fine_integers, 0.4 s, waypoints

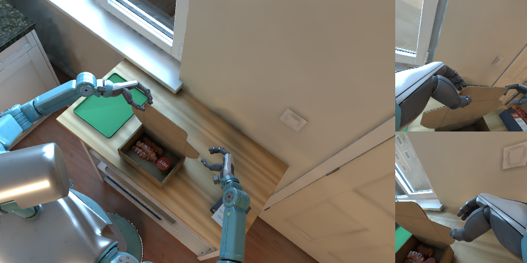R 525 -204 225, -1 82 -57, 100 1 0, 36, tips 15 21 124, 21 72 126, 4 72 125. L 521 96 273, 1 -90 -43, -100 -1 1, 25, tips 15 -26 124, 21 -64 125, 4 -66 125. Base. Camera 88 -298 1318, 41 15 -90, 60 -79 13
52477,-20419,22534,-16395,-16443,-8482,3607,1501,2111,12440,2105,7219,12557,424,7217,12509,52056,9563,27330,15387,-15120,9641,2457,1537,-2562,12412,2133,-6405,12528,400,-6632,12514,0,0,0

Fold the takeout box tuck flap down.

52474,-20417,22540,-16395,-16440,-8481,3604,1528,2138,12366,2104,7182,12554,421,7159,12513,52061,9245,27233,15371,-15110,9663,1146,1544,-3173,12416,2133,-5590,12535,401,-5832,12519,-3,-4,1
